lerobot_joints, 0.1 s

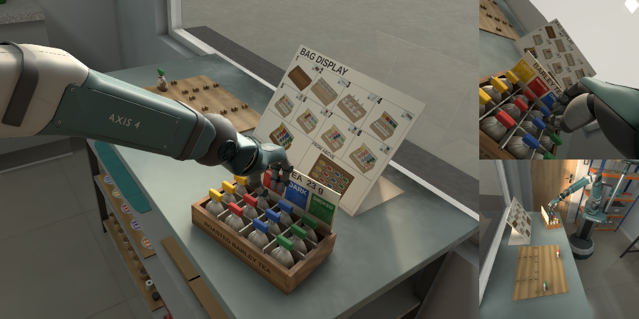R joints 51 13 110 7 -9, 437 -447 156, 7 -23 -97, 71 -67 21, 14, tips 15 34 123, 21 63 125, 4 62 125. Torso joints 473. Base. Camera -158 -341 642, 82 -6 -57, -4 -100 5
{"j1.pos": 50.8, "j2.pos": 13.0, "j3.pos": 110.4, "j4.pos": 6.9, "j5.pos": -8.9, "grip.pos": 14, "thumb_x.pos": 15.4, "thumb_y.pos": 33.8, "thumb_z.pos": 123.5, "index_x.pos": 21.0, "index_y.pos": 62.5, "index_z.pos": 125.0, "middle_x.pos": 3.9, "middle_y.pos": 62.2, "middle_z.pos": 125.1, "t1.pos": 473.3, "forward.pos": 0.0, "left.pos": 0.0, "turn_left.pos": 0.0}

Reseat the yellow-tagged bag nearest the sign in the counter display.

{"j1.pos": 46.6, "j2.pos": 15.0, "j3.pos": 111.7, "j4.pos": -2.1, "j5.pos": -2.8, "grip.pos": 6, "thumb_x.pos": 15.4, "thumb_y.pos": 40.8, "thumb_z.pos": 121.5, "index_x.pos": 21.0, "index_y.pos": 57.5, "index_z.pos": 124.0, "middle_x.pos": 4.4, "middle_y.pos": 60.8, "middle_z.pos": 124.1, "t1.pos": 473.3, "forward.pos": 0.0, "left.pos": 0.0, "turn_left.pos": 0.0}
